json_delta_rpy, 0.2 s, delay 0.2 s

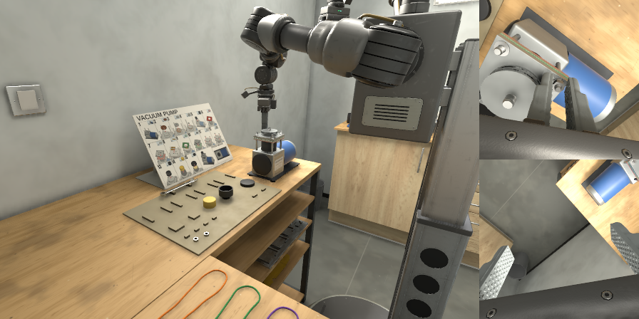R 338 -302 532, 0 0 -100, 53 85 1, 110. L 517 -81 197, 0 0 -100, 36 -93 0, 15. Base. Camera -8 886 444, 53 -78 -34, -83 -56 0

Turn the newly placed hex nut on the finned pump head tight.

{"left": {"position": {"x": -1.7, "y": -0.9, "z": -3.2}, "rotation": {"roll": 0.0, "pitch": 0.0, "yaw": 0.5}, "grip": 0.13}}
